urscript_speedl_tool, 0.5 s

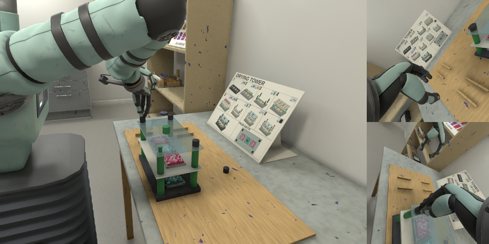R -130 263 731, 0 100 0, 43 0 90, 0, tips 12 33 105, 20 43 106, 5 43 105. L -157 238 959, 1 100 0, -98 1 -19, 37, tips 12 -14 104, 20 -64 105, 5 -64 105. Base. Camera 450, 1 37 93, 100 -3 0

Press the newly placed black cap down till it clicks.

speedl(in_tool([-0.002, 0.002, -0.011, 0.00, 0.00, 0.00]), a=5) # right
rq_move(255) # right
set_thumb([0.001, 0.011, -0.002]) # right
set_index([-0.002, -0.004, -0.002]) # right
set_middle([0.000, -0.005, -0.002]) # right
speedl(in_tool([-0.001, -0.002, 0.001, 0.00, 0.00, 0.00]), a=5) # left
rq_move(138) # left
set_thumb([0.000, 0.000, 0.000]) # left
set_index([0.000, 0.000, 0.000]) # left
set_middle([0.000, 0.000, 0.000]) # left
set_base([0.000, 0.000, 0.000])
